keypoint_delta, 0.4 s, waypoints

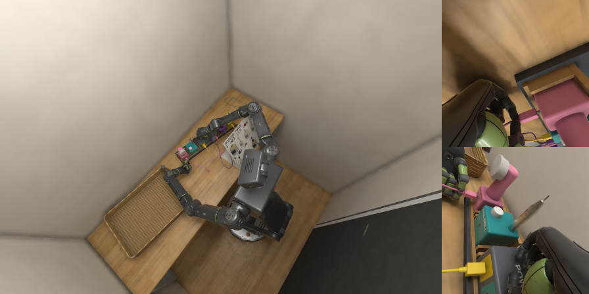R -251 1371 769, -18 98 2, -98 -17 -8, 8, tips 17 31 105, 18 64 108, 6 44 74, -10 40 66, -22 39 60. L -337 1400 597, 61 0 79, -8 -99 6, 0, tips 17 -37 105, 20 -51 107, 6 -45 63, -10 -42 56, -22 -42 51. Base. Camera 1449, -6 89 45, 100 7 0

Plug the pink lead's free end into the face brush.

R501512501505502500497500499t501496504i500500500m500500500r500500500l500500500 L497499503499501501499501501t503487492i502512492m500500500r500500500l500500500 B500500500
